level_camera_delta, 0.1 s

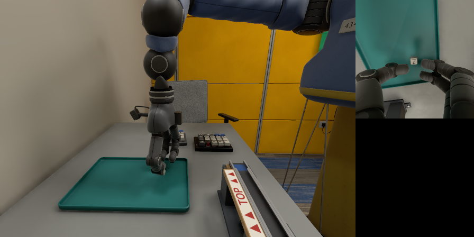R -38 255 405, 1 100 1, 26 -1 96, 24, tips 0 -24 159, 15 23 160, -15 22 160. Base. Camera 286, 0 29 96, 100 1 0

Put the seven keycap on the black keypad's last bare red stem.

R498503498499500501501t500500500i500501500m500500500 B500500500
